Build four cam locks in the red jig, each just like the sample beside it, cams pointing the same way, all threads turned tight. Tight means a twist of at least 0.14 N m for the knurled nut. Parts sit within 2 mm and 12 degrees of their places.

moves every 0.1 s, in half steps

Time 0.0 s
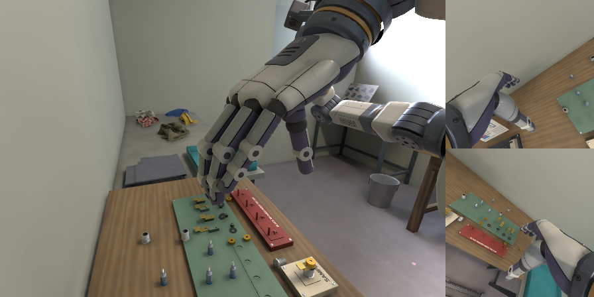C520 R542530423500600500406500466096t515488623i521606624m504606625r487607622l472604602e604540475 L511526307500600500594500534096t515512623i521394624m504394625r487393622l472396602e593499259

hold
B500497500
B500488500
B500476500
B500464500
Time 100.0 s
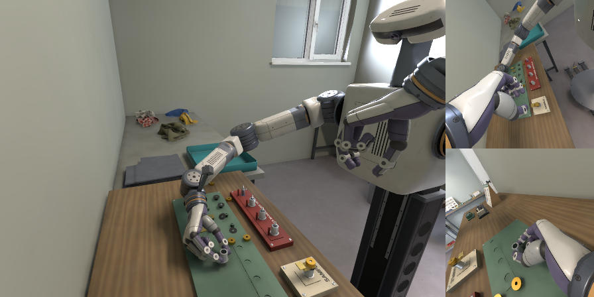C520 R501605356572550452445499416007t515530625i516560626m507544568r490541560l479540555e522567467 L563540342500600499554500416025t515473624i524433625m506433625r490460566l479461559e612549278

Ri501494498m500500499r500500499l500500499
hold
R500504500501500498500
R500508500501500496500
R500510500500500494500
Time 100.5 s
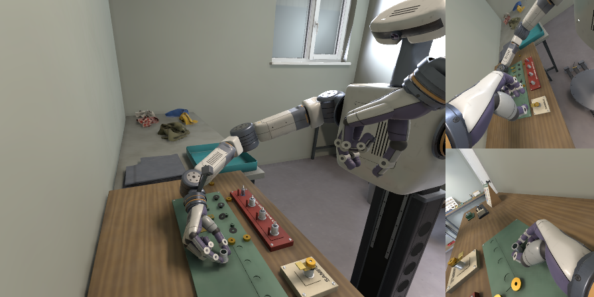C520 R501605356572550452445500416007t515530625i516560625m507544567r490541559l479540554e522567466 L563540342500600499554500416025t515473624i524433625m506433625r490460566l479461559e612549278

R501512502
R501516502498500493500
R502518501e510526494
R502520501500500492500
hold
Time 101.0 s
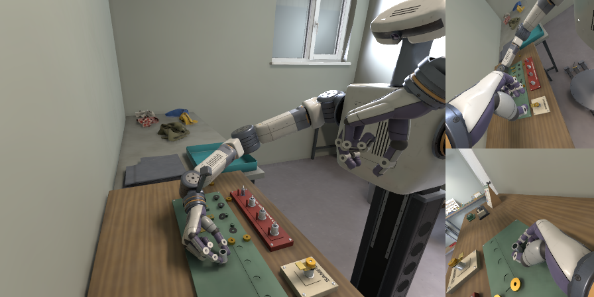C520 R500605356573548451445499417007t515530625i516560625m507544567r491541559l480540553e523569465 L564540342500600499554500416025t515473624i524433625m506433625r490460566l479461559e612549278

hold
hold
Rt501503499i500497499
Rt500499500i500499500l500500501
R504512501t500498500i500502500l500500501
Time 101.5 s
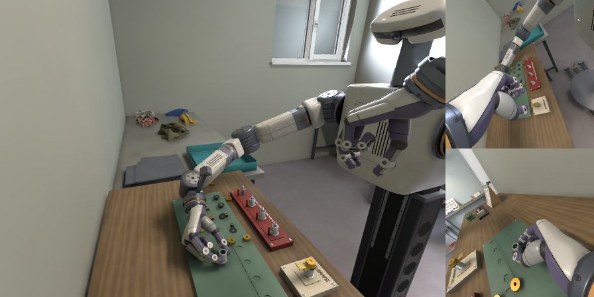C520 R500605356573548452445500417008t515529625i516560626m507544567r491541559l480540553e523569465 L564540342500600499554500416025t515473624i524433625m506433625r490460566l479461559e612549278

R504502501t500496500i500504500l499500500
R503480503t500491500i500512500m500500502r500500502l499500502
R501460502t500493500i499511500m500499503r500499504l499500503
R502450501m500498504r500499505l500500504
R502460501t500500499m499500505l500500503
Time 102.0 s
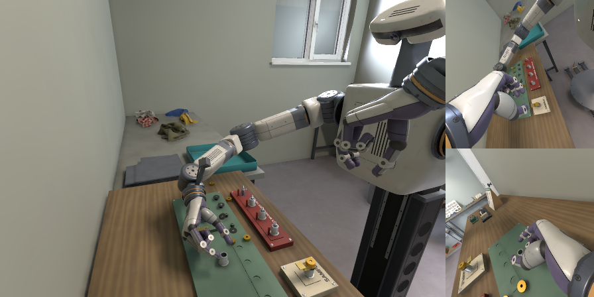C520 R501598356574546452445501416021t515521625i515572626m507543571r491540564l479540557e522567467 L563540342500600499554500416025t515473624i524433625m506433625r490460566l479461559e612549278

hold
R498494499m500500502r499500502l500500502
Ri500499500m500500501
hold
Rl500499501
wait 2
R500496500
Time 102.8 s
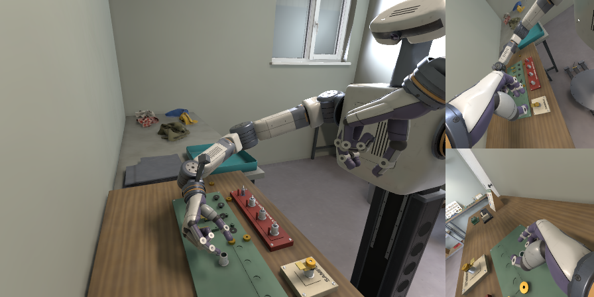C520 R501596356575546452445501416021t515522624i515572626m506543574r490540566l478539560e522566468 L563540342500600499554500416025t515473624i524433625m506433625r490460566l479461559e612549278

R500490500
R500480500
R500476500
R500486500
R500504500
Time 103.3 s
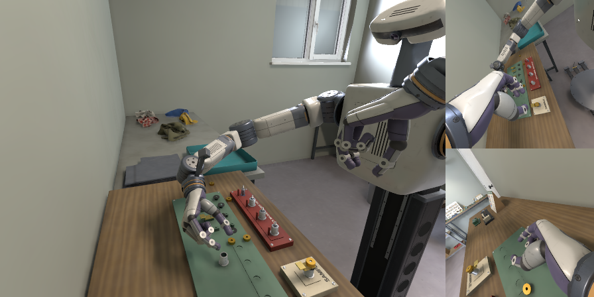C520 R501592356575546452445501416021t515522624i515572626m506543574r490540566l478539560e521564468 L563540342500600499554500416025t515473624i524433625m506433625r490460566l479461559e612549278

hold
hold
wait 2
Rt500499500i500501500m500500501
Rt500492502i501510502m499501512
Rt500480502i502521501m499512533
